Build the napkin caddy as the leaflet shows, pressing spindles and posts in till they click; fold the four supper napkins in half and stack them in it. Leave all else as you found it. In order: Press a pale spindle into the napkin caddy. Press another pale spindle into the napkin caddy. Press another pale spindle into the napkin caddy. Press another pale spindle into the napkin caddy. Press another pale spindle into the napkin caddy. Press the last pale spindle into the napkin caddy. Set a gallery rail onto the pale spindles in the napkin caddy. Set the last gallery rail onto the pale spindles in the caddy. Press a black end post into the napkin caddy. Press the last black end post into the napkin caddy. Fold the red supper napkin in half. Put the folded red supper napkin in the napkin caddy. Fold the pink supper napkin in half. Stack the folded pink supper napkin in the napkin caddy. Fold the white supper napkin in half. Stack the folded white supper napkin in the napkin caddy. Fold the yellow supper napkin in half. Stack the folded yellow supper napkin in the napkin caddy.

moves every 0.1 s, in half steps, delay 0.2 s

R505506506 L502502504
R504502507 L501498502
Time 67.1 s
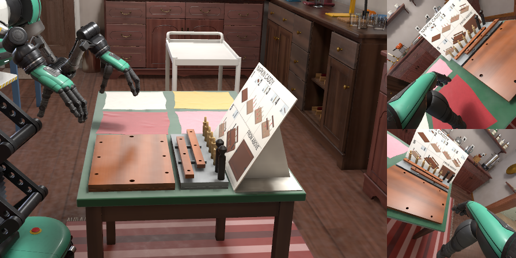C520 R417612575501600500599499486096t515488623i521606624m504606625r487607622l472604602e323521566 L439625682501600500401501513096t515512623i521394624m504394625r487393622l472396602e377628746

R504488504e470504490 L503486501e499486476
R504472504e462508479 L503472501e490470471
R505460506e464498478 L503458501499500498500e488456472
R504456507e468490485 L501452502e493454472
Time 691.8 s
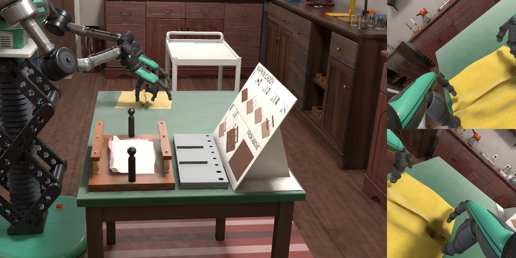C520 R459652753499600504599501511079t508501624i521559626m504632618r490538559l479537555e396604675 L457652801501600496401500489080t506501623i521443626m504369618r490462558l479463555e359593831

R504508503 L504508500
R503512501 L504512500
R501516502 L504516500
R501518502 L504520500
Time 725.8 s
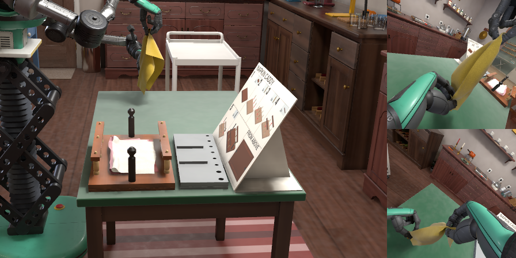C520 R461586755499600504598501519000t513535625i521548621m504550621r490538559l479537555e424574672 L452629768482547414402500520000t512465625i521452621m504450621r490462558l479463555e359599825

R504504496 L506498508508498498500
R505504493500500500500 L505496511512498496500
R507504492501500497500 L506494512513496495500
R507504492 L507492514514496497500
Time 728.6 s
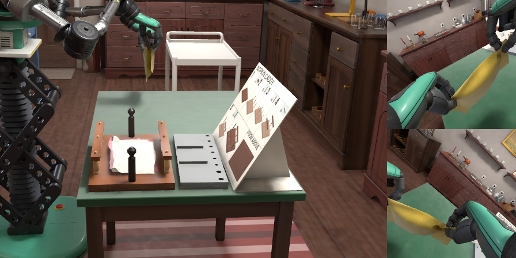C520 R463599746512599504597487522000t513535625i521548621m504550621r490538559l479537555e419581659 L456614788509595470401510504000t512465625i521452621m504450621r490462558l479463555e356581842

R501522511500500496500 L507492514516496496500
R503522510 L508492516516496496500
R501522511499498498500 L508492516516496496500
R501522511 L507494514515496495500
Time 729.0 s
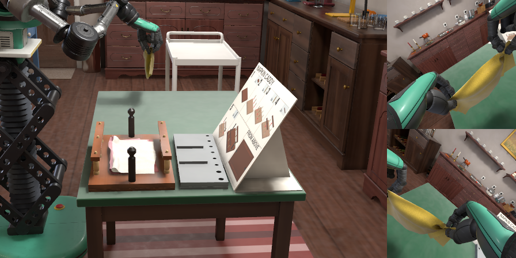C520 R463603747514599504596485523000t513535625i521548621m504550621r490538559l479537555e418582659 L456612792513598482401513502000t512465625i521452621m504450621r490462558l479463555e357581842

R501520511501500497500 L506494512513496495500
R501518511 L507496510513496498500
R503516510 L507496510510496497500
R504512507 L508498507506498499500
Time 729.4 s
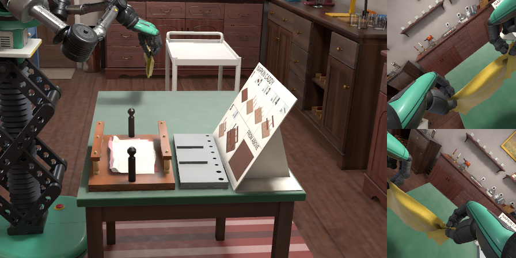C520 R462607749516599505596484523000t513535625i521548621m504550621r490538559l479537555e417583660 L457610794516598492401516501000t512465625i521452621m504450621r490462558l479463555e357580843

R504510507499500498500 L505500506504498500500
hold
hold
hold
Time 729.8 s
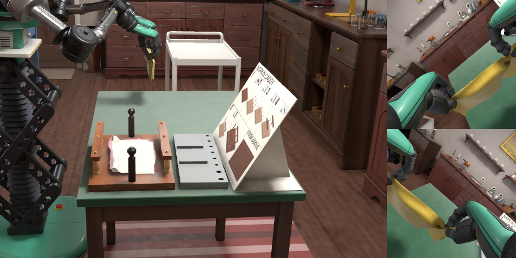C520 R462609750517598505596483523000t513535625i521548621m504550621r490538559l479537555e417584661 L457609796517599498401517501000t512465625i521452621m504450621r490462558l479463555e358581842

hold
hold
hold
hold
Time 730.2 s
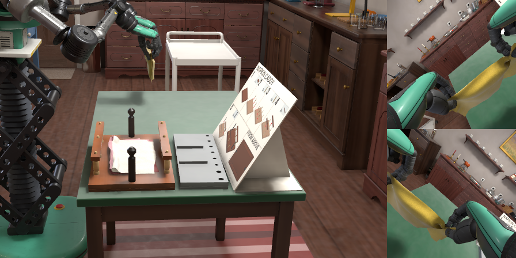C520 R462609751517598505596482523000t513535625i521548621m504550621r490538559l479537555e417584661 L457609796517599498401517501000t512465625i521452621m504450621r490462558l479463555e358580842

hold
hold
hold
hold
